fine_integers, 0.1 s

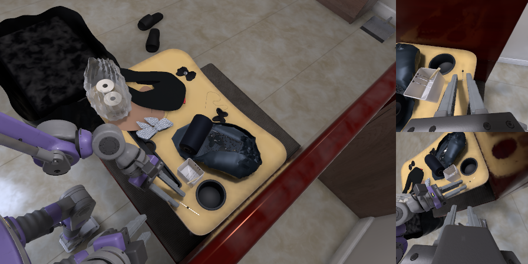R 260 -200 418, 46 23 -86, -34 -84 -41, 24. L 371 -178 290, 27 -73 -63, -94 -33 -3, 20. Camera 265 -278 943, 38 29 -88, 75 -65 11
25963,-20021,41784,-26607,6294,-5855,2447,37141,-17806,28957,20042,-14504,9803,2007

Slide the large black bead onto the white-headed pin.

25940,-20018,41796,-26607,6295,-5860,2447,36741,-15732,32784,20435,-15043,8980,2707
